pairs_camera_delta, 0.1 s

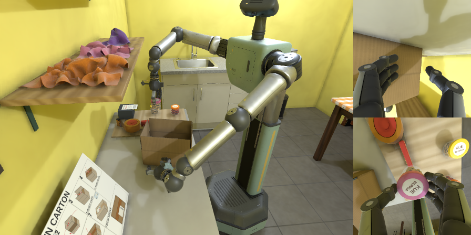R -141 -117 1357, 1 87 50, 15 -49 86, 61, tips 0 -39 145, 23 34 147, 0 40 147, -23 33 146. L -99 244 1001, -38 -5 92, -91 22 -36, 59, tips 0 39 145, 23 -38 147, 0 -38 147, -23 -38 147. Base. Camera 786, -1 -87 -50

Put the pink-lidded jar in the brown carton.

R: position x=+4 y=+7 z=-51 rotation rx=-0.2 ry=-13.0 rz=-7.6 grip=-15 thumb thumb_x=+0 thumb_y=+15 thumb_z=-3 index index_x=+0 index_y=-8 index_z=-2 middle middle_x=+0 middle_y=-12 middle_z=-2 ring ring_x=+0 ring_y=-6 ring_z=-1 | L: position x=+0 y=-1 z=+0 rotation rx=+0.0 ry=-0.1 rz=+0.1 grip=+1 thumb thumb_x=+0 thumb_y=+0 thumb_z=+0 index index_x=+0 index_y=+0 index_z=+0 middle middle_x=+0 middle_y=+0 middle_z=+0 ring ring_x=+0 ring_y=+0 ring_z=+0 | base forward=+0 left=+0 turn_left=+0.0
